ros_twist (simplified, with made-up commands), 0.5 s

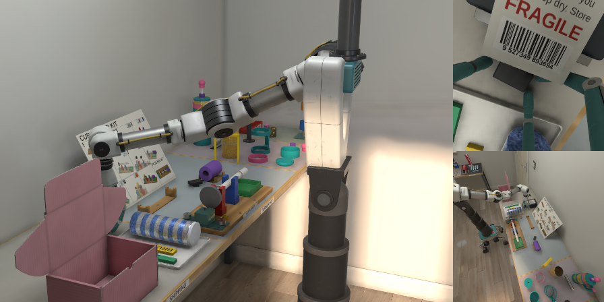R 712 -91 20, 0 0 -100, -22 -98 0, 53, tips 0 -63 199, 15 9 200, -16 9 200. Base. Camera -260 1599 869, 31 -90 -30, -95 -32 0

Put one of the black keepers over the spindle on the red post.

twist: {linear: {x: -0.001, y: -0.001, z: 0.000}, angular: {x: 0.00, y: 0.00, z: 0.00}}
gripper: {position: 0.052}
thumb: {thumb_x: 0.000, thumb_y: 0.000, thumb_z: 0.000}
index: {index_x: 0.000, index_y: 0.000, index_z: 0.000}
middle: {middle_x: 0.000, middle_y: 0.000, middle_z: 0.000}
cmd_vel: {linear: {x: 0.000, y: 0.000}, angular: {z: 0.000}}
